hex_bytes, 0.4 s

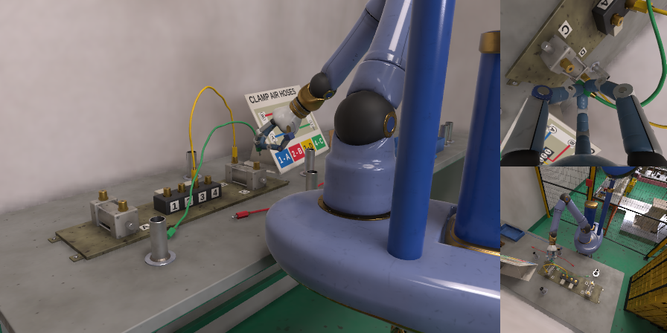R 31 280 1162, -65 70 29, -64 -72 28, 6, tips 0 -9 141, 13 2 143, -11 4 143. Base. Camera 428, 0 29 96, 100 1 0

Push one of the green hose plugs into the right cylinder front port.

80C7D184871289F8A5FFF800800800800800800800800800800800800
